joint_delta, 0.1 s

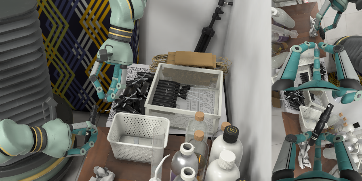R joints 62 2 -62 30 -84 77 147, 620 91 616, -4 88 -47, 98 12 16, 11, tips 0 -22 147, 11 6 143, -1 6 144. L joints 65 37 -56 89 -132 99 -102, 591 164 705, 19 -40 -90, -45 -85 28, 12, tips 0 14 146, 11 -7 146, -13 -7 146. Torso joints 141. Camera 1201 -183 1237, -65 47 -60, 58 81 1

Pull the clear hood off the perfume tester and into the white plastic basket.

R500502500504500499503489t500514494i493495496m511488491 L514490452423459535467488t499489495i484506492m519510488 T499
